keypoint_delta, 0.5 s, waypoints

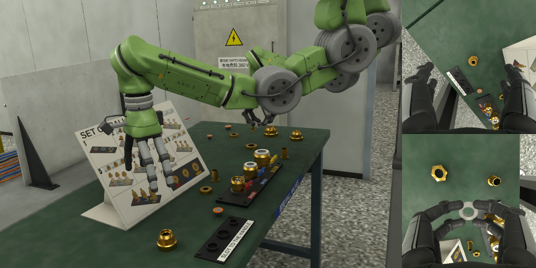R 195 401 1382, 1 100 1, 73 0 -68, 15, tips 19 -16 131, 18 15 131, -18 13 130, -18 -15 131. L -143 317 776, 0 100 0, -51 0 86, 126, tips 18 74 147, 18 -74 147, -18 -74 147, -18 74 147. Base. Camera 532, -2 29 96, 100 8 0

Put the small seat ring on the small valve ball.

R415512336510501486489501506t500504498i500492496m500494497r500508496 L500500500 B500500500
